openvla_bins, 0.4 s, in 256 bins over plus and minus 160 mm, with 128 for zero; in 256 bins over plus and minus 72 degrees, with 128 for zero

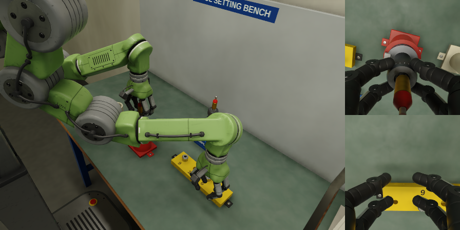R 109 230 696, -5 78 63, -71 -48 53, 28, tips 19 -22 147, 18 21 147, -18 22 146, -18 -21 147. L -121 -6 839, -5 78 62, -82 -39 42, 20, tips 19 17 145, 18 -19 146, -18 -19 145, -18 17 145. Base. Camera 712, 5 -78 -62

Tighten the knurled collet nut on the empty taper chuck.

128 128 128 128 128 128 57 128 128 128 128 128 128 128 128 128 128 128 128 128 128 128 124 191 179 10 128 128 128 128 128 128 128 127 129 128 129 129 128 128 128
